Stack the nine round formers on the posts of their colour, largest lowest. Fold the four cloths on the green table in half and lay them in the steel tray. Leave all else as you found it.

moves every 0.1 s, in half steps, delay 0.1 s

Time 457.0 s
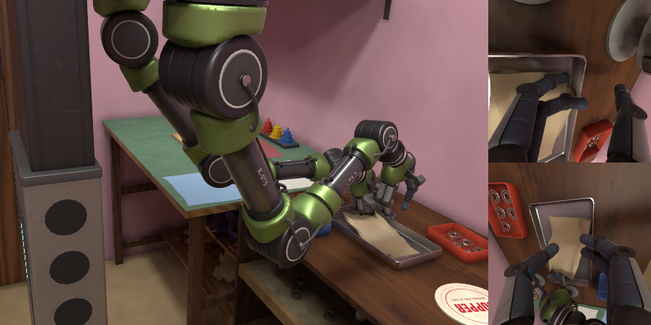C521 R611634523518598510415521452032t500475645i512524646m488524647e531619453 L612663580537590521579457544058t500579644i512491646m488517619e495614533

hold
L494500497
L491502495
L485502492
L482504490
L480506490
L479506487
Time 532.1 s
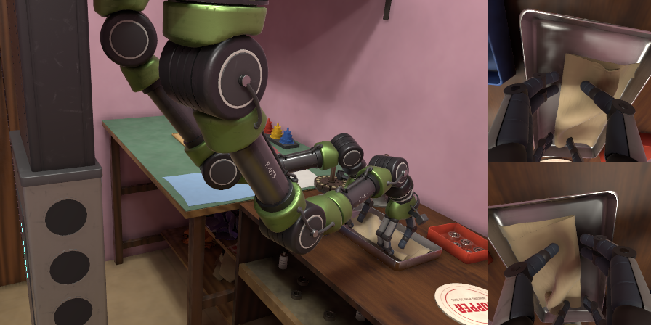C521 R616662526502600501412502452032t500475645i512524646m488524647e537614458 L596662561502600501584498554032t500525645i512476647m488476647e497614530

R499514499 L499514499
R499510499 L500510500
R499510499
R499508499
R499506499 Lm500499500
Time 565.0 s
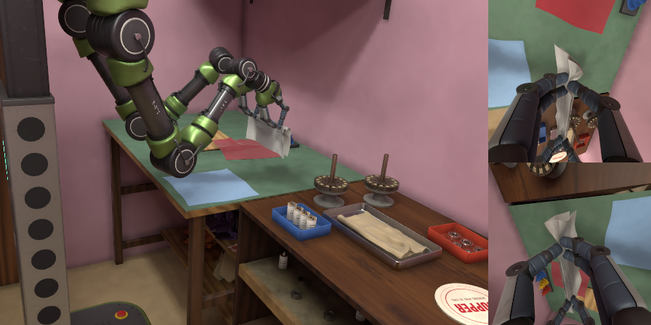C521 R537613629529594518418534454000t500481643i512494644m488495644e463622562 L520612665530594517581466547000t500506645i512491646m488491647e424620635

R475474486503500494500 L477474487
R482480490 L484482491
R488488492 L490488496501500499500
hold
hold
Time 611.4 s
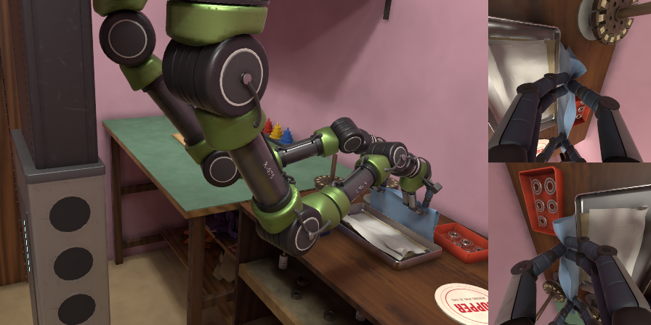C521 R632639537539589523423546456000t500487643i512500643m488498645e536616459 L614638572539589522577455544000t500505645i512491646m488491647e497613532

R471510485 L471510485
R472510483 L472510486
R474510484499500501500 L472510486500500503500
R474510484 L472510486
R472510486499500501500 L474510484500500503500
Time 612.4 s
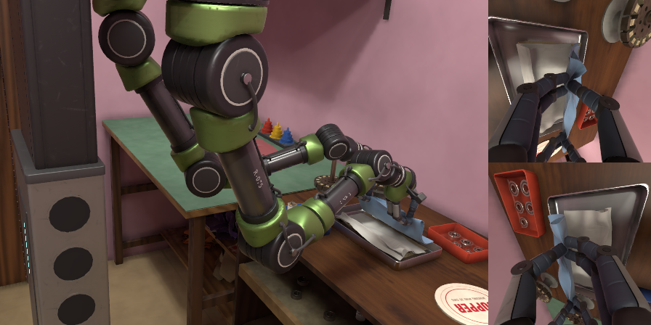C521 R621644531536591521421542455000t500487643i512500643m488498645e527622453 L603643566536591521579458545000t500505645i512491646m488491647e487620529

R475518486499500501500 L477518487
R478518486497500503500 L478518488499500504500
R479520487 L478520488
R479522487 L478522488
R479522487499500501500 L478524488497500503500
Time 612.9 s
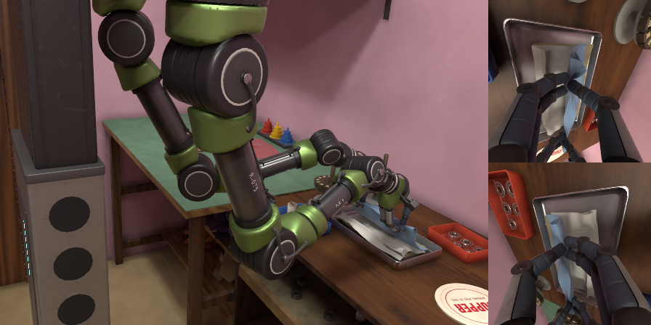C521 R616649529535592520421540454000t500487643i512500643m488498645e524624450 L599647563534592520580460545000t500505645i512491646m488491647e483622528

R479522487497500503500 L481520488
R481520488 L481520488
R482520490 L481520488500500503500
R484516491500500503500 L484516491
R487512494 L487510494499500501500
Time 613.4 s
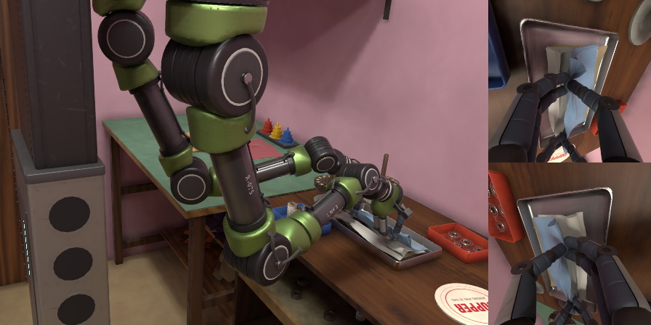C521 R612654526533592519420538454000t500487643i512500643m488498645e521626447 L595652561533593519580462546000t500505645i512491646m488491647e479624526

R493506496
hold
hold
R499498499 L499500499
hold
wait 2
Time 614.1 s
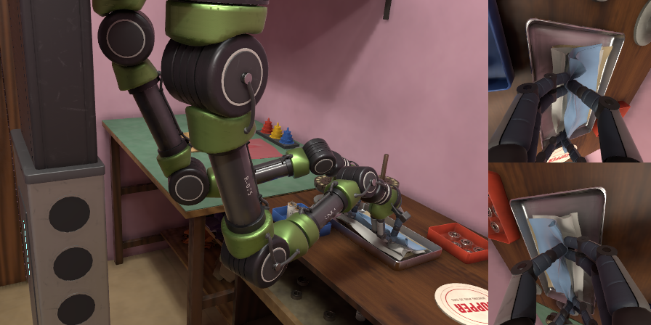C521 R611655526532593519420538454000t500487643i512500643m488498645e520626446 L594654560532593518581463546000t500505645i512491646m488491647e478624526

Rt500512495i500495497m500490494 Lt500484491i500512494m500515493
Rt500502499i500507501m500505499 Lt500498497i500501498m500503497
Rt500491502i500520503m500518501 Lt500515500i500489500m500489499
Rt500486503i500523503m500524501 Lt500520501i500484501m500484500
Rt500486503i500519503m500524502 Lt500521502i500484501m500483501
Ri500510501m500514501 Lt500511501i500491501m500491501
Rt500498500 Lt500504500
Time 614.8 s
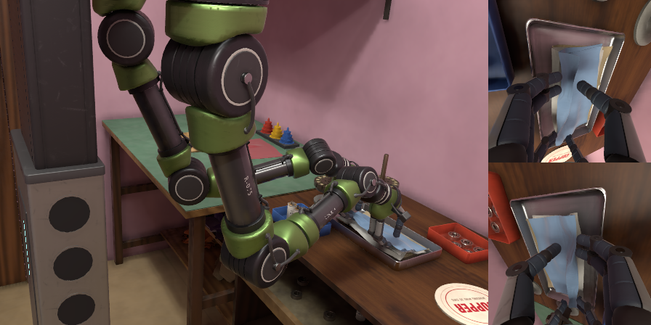C521 R611655526532593519420538454027t500476645i512521646m488519646e520626446 L594654560532593518581463546028t500523645i512478646m488478647e478624526

hold
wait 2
R499494499 L497494500
R497488497499500501500 L497488500499500501500
R496478499497500503500 L496478499499500504500
R494468497496500504500 L494468497497500506500
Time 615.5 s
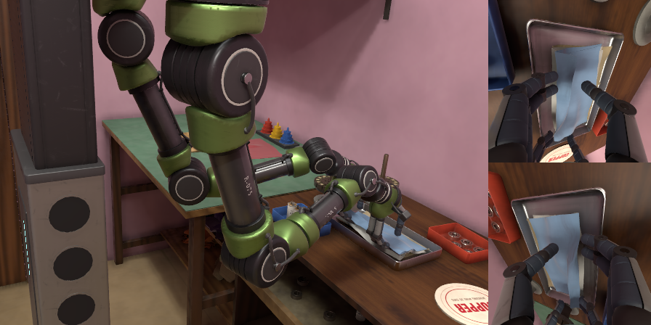C521 R611654525532593519420537454034t500474645i512525647m488525647e520626446 L593653560532593518581463546035t500527645i512475647m488475647e478624526

R491458498497500506500 L490458496497500506500
R487448496496502507500 L484450494496500507500
R481442494495502509500 L478446494495500509500
R476440494493500510500 L473444492495498509500
R471442493493500510500 L468446493495500509500
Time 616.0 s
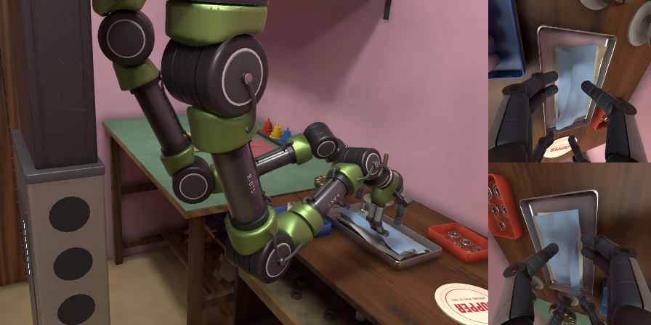C521 R609645525527595516417532453034t500474645i512525647m488525647e522625448 L591643559527595515583469547035t500527645i512475647m488475647e480623527

R468444493495500509500 L464448492495500509500
R470446492493500507500 L464450492495500509500
R471450493495500509500 L466454493495500509500
R474456493495500509500 L470460495495500509500
R478464494 L474466496496500507500
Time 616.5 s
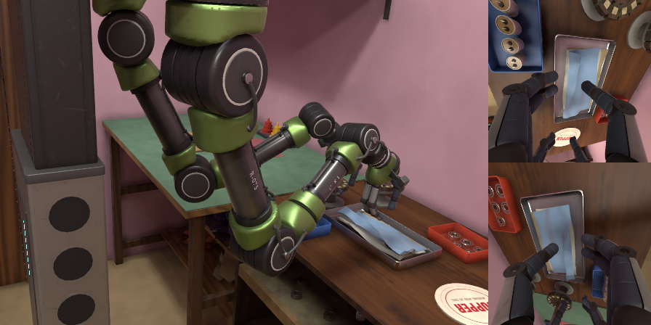C521 R603633523521597512416524452034t500474645i512525647m488525647e524623452 L583633558521597512584476548035t500527645i512475647m488475647e481623527

R483472495496500504500 L480474495
R487480496 L484480497499500504500
R491486498 L490488496
hold
hold
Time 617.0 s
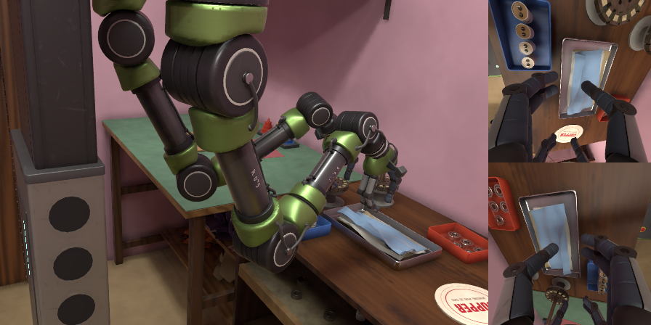C521 R600629522519598510415521452034t500474645i512525647m488525647e525622454 L580629557518598510585479549035t500527645i512475647m488475647e482622528

hold
L504502501
L512506505
L522512509500498500500
L530518511
L539524513
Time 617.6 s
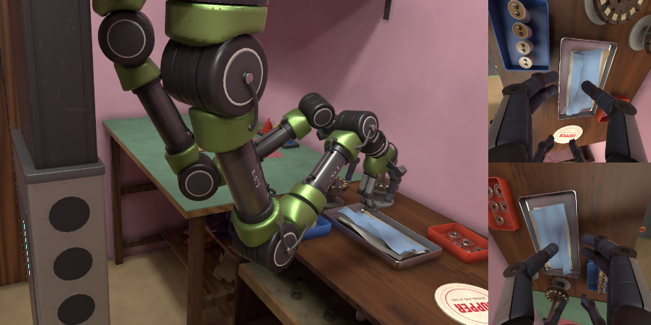C521 R600628522518598510415521452034t500474645i512525647m488525647e525622454 L582630558518598510585480549035t500527645i512475647m488475647e484622528

L545528516
L548532519
L551532519500498497500
L551532519
L551532519
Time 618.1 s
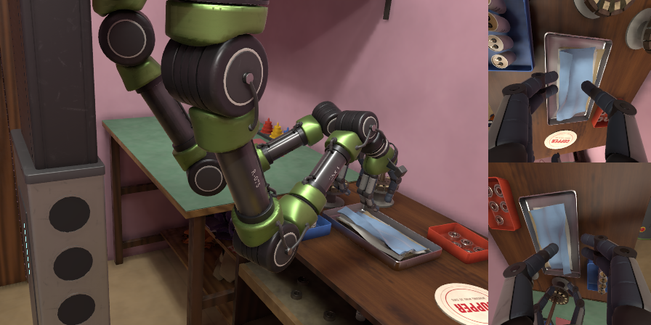C521 R600628522518598510415521452034t500474645i512525647m488525647e525622454 L592636562517598510584480550035t500527645i512475647m488475647e489618530

L549532517
L549534517
L543540517
L538544515
L529548513
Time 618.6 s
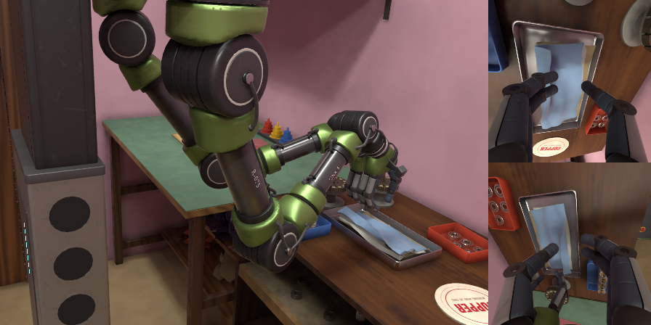C521 R600628522518598510415521452034t500474645i512525647m488525647e525622454 L603644566518598510584480550035t500527645i512475647m488475647e496614532

L522546512
L515542511
L510534507
L507524504
L503516503
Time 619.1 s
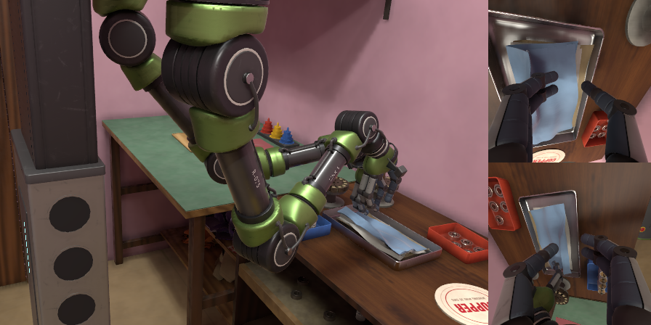C521 R600628522518598510415521452034t500474645i512525647m488525647e525622454 L608653568518598510584479550035t500527645i512475647m488475647e499611533

L501508501
hold
hold
hold
L491498495
L484498491
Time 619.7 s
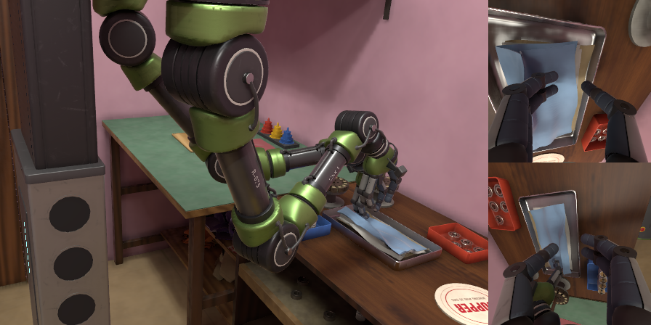C521 R600628522518598510415521452034t500474645i512525647m488525647e525622454 L609656569518598511584479550035t500527645i512475647m488475647e500611533

L475500486
L472498483
L469498483
L468498482
L468498482
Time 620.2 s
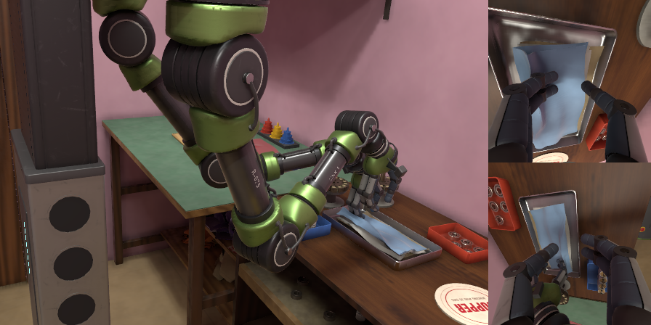C521 R600628522518598510415521452034t500474645i512525647m488525647e525622454 L604656566518598511584479550035t500527645i512475647m488475647e495614532

L469500480
L469498480
L469498480
L468498482
L471494482
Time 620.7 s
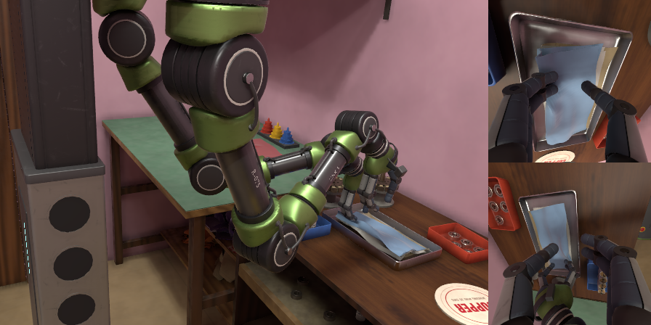C521 R600628522518598510415521452034t500474645i512525647m488525647e525622454 L598656562518598511584479550035t500527645i512475647m488475647e489619529

L474488484499498501500
L477478487
L482474490
L484472491
L490474493
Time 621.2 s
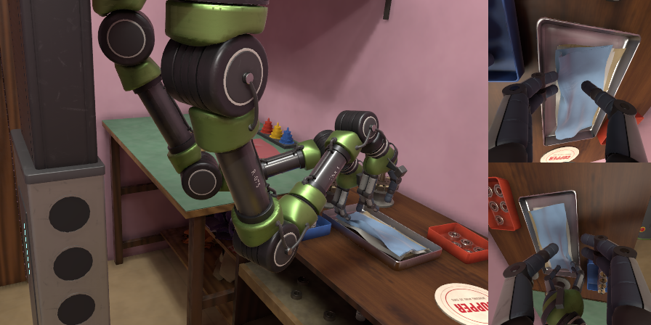C521 R600628522518598510415521452034t500474645i512525647m488525647e525622454 L593653559518598510584479551035t500527645i512475647m488475647e485621528

L491480495
L496488496
hold
hold
hold
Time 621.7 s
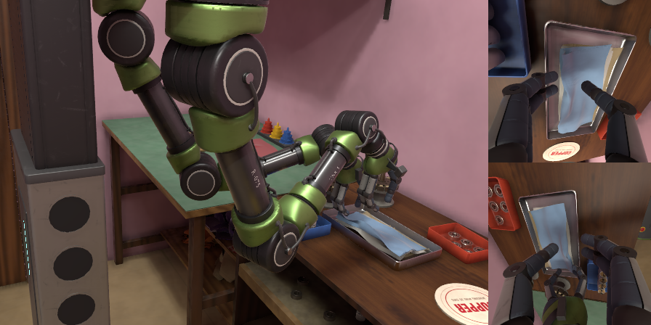C521 R600628522518598510415521452034t500474645i512525647m488525647e525622454 L591650558518598510584480551035t500527645i512475647m488475647e484621528

L496492499
L492486500
L486476498501502499500
L480468498
L476458497
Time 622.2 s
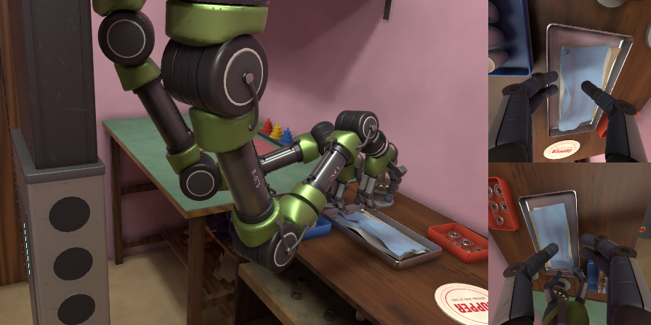C521 R600628522518598510415521452034t500474645i512525647m488525647e525622454 L590648558518598510584479551035t500527645i512475647m488475647e484621528

L473450497
L469444496500502500500
L469444496
L470446497
L473452497
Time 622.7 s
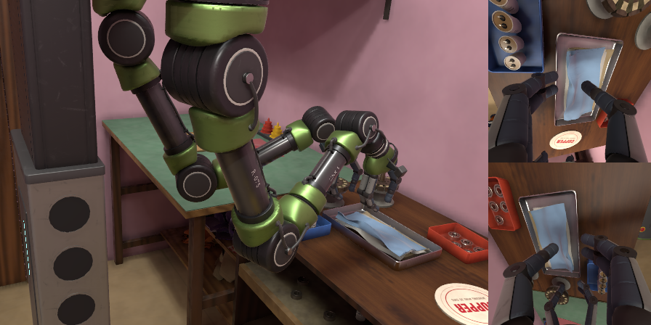C521 R600628522518598510415521452034t500474645i512525647m488525647e525622454 L584637558519598510584478549035t500527645i512475647m488475647e482622527

L479460497501502501500
L483468498
L487476499
L490482499
L493490499
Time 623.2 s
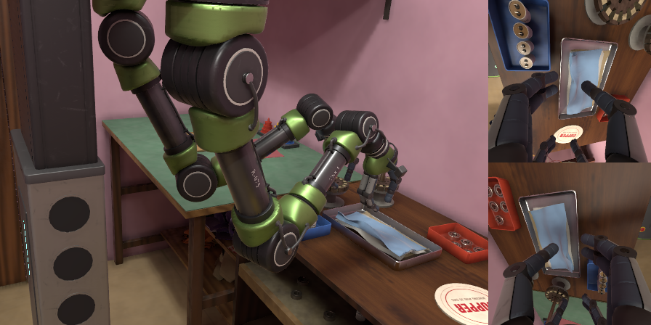C521 R600628522518598510415521452034t500474645i512525647m488525647e525622454 L580629557519598511585479548035t500527645i512475647m488475647e482622528

hold
hold
hold
R495498506t500495500i500504500m500504500 L496496504t500504500i500496500m500496500
R492498512500502503500t500493500i500507500m500507500 L492496512499498501500t500506500i500493500m500493500
R487496523500504503500 L484494524497494500500t500506500
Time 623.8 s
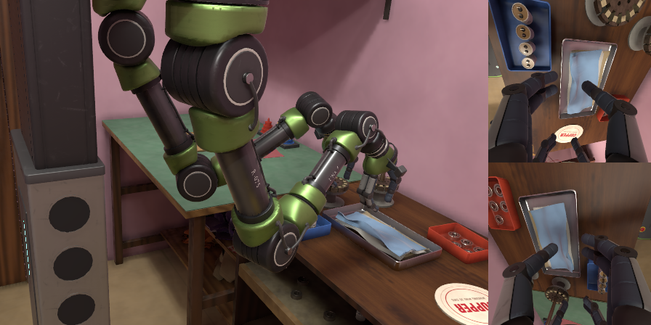C521 R599628523518598510415521452038t500472645i512527647m488527647e525622454 L580628558518598511585479548039t500528645i512473647m488473647e482622528

R483494531500504503500 L479494532497492500500
R477494544500506503500 L471492544496490502500
R472494553499506504500 L466490553497490503500
R471492560499508504500 L462488560497488503500
R468492563499510504500 L460486566496486502500
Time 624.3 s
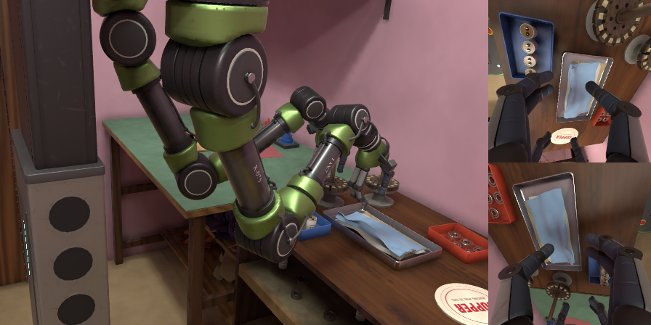C521 R595628531516598509413518455048t500467645i512532647m488532647e525620459 L575627566516598509582481554048t500533645i512468647m488468647e481622530

R468492563499510504500 L460486566495486503500
R469492561500508506500 L462486563495486503500
R472494555502508504500 L465488557496488504500
R476494548500506503500 L470490548497490503500
R479494538500506503500 L475492540499492501500
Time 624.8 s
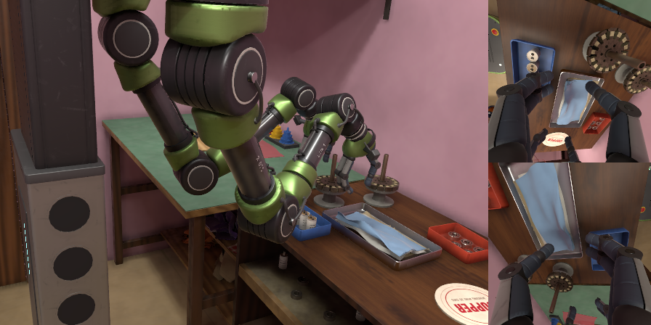C521 R589627545513599507409515461048t500467645i512532647m488532647e526615468 L567624580513599507576485563048t500533645i512468647m488468647e481622536

R483494531500504503500 L480492531499492501500
R488496522 L486494522
R492498515 L489494515
R493498507 L493498507500498500500
hold
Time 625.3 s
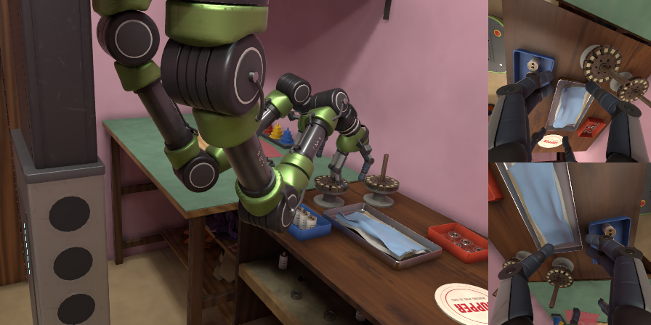C521 R587626551512599507408514463048t500467645i512532647m488532647e526613473 L563624586512599507574486566048t500533645i512468647m488468647e481621539

hold
R500498497500502500500
hold
hold
hold
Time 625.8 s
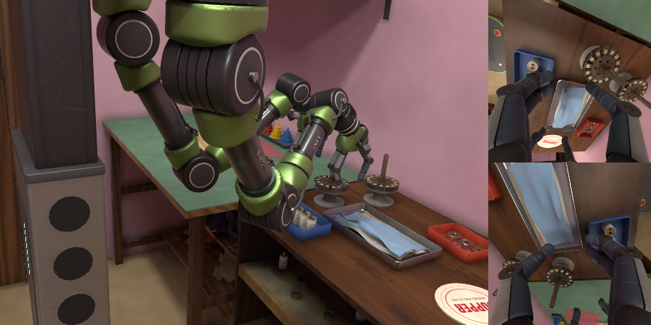C521 R586626551512599507408514464048t500467645i512532647m488532647e526612474 L563624587512599507574486566048t500533645i512468647m488468647e481621539

B500503500
B500509500
B500515500
B500521500
B500528500
L496498502 B500534500
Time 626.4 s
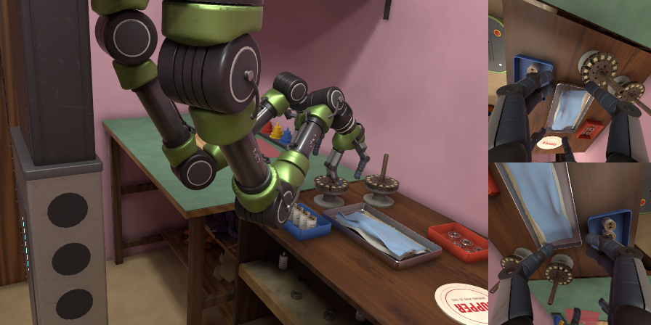C521 R584626555512599507408514464048t500467645i512532647m488532647e523612478 L560623591512599507574486566048t500533645i512468647m488468647e478621544

B500539500
B500544500
B500549500
B500553500
B500557500
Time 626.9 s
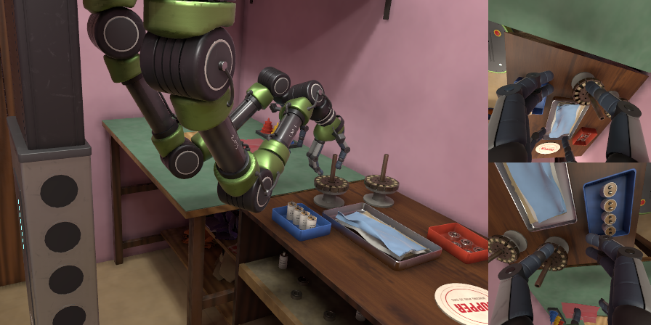C521 R573626574512599507408514464048t500467645i512532647m488532647e512612497 L550623610512599507574486566048t500533645i512468647m488468647e467621562

B500561500
B500564500
B500567500
B500569500
B499570500
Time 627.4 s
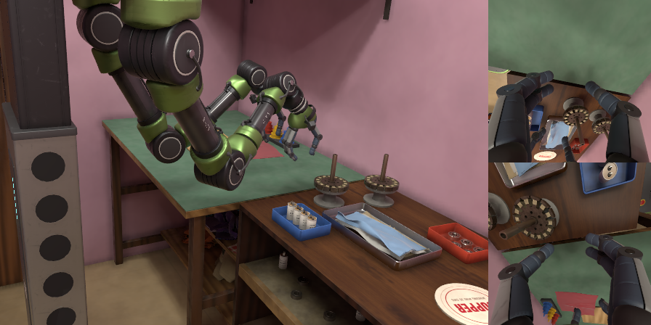C521 R558626600512599507408514464048t500467645i512532647m488532647e496612525 L535623635512599507574486566048t500533645i512468647m488468647e451621591

B499571500
B500572500
B500571500
B500570500
B500569500
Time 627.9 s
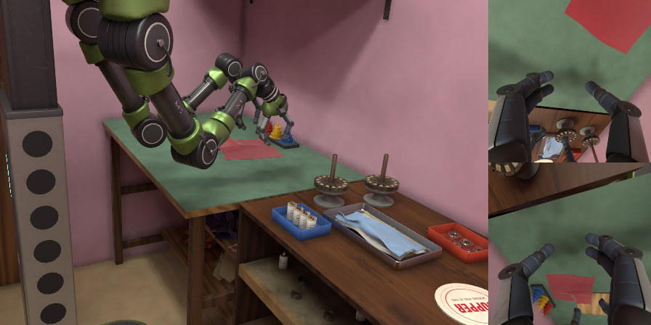C521 R537626636512599507408514464048t500467645i512532647m488532647e476612558 L514623671512599507574486566048t500533645i512468647m488468647e431621623

B500567500
B500565500
B500562500
B500558500
B500554500
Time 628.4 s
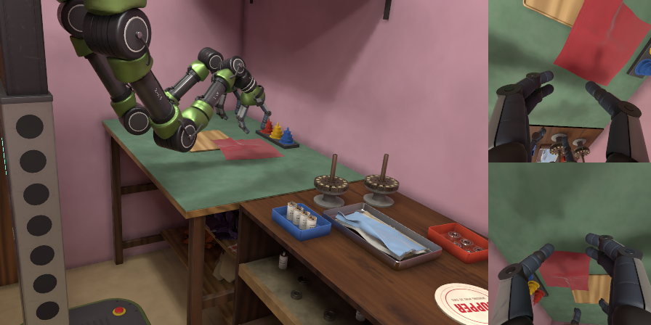C521 R519626666512599507408514464048t500467645i512532647m488532647e459612589 L496623702513599507574486566048t500533645i512468647m488468647e414621654

B500550500
B500545500
B500539500
B500534500
B500528500
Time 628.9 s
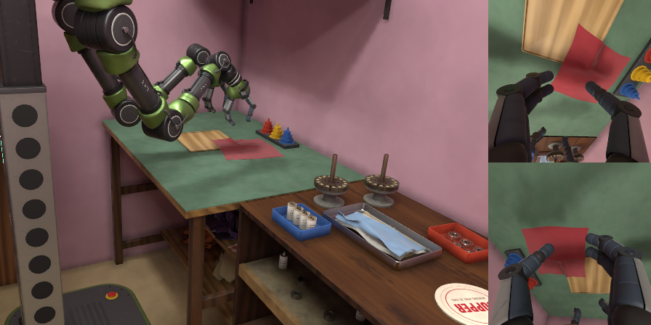C521 R507626688512599507408514464048t500467645i512532647m488532647e446612611 L483624724513599507574486566048t500533645i512468647m488468647e401621676

B500522500
B500516500
B500510500
hold
hold
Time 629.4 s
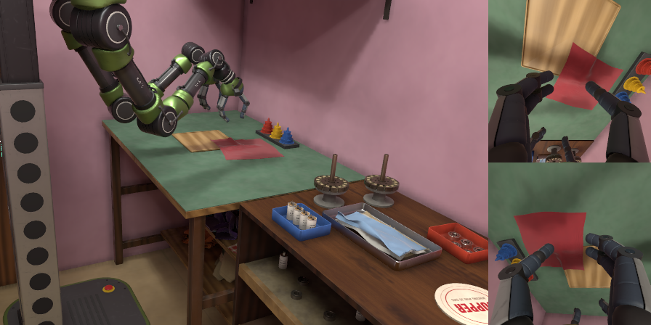C521 R501626697512599507408514464048t500467645i512532647m488532647e441612620 L478624733513599507574486566048t500533645i512468647m488468647e396621685

hold
R503504500
R506510505499500501500
R515518511
R523526513499500504500
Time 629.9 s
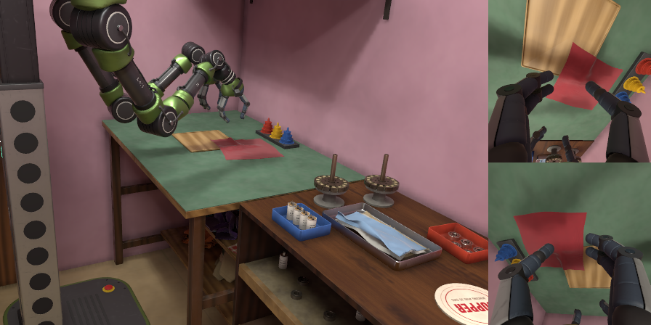C521 R502627698512599507408513464048t500467645i512532647m488532647e441612620 L478623733512599507574486566048t500533645i512468647m488468647e396621685

R530536514497500506500
R536542516496500507500
R539546519496502507500
R541548520497502506500
R539550522497500506500
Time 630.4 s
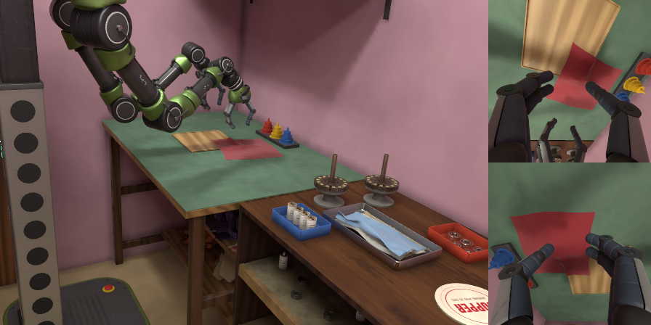C521 R508635701507600504407508464048t500467645i512532647m488532647e445608623 L478623733512599507574486566048t500533645i512468647m488468647e395621685

R542550522497500506500
R542550522497500506500
R541550520496500507500
R535554518497500506500
R529554515499500504500
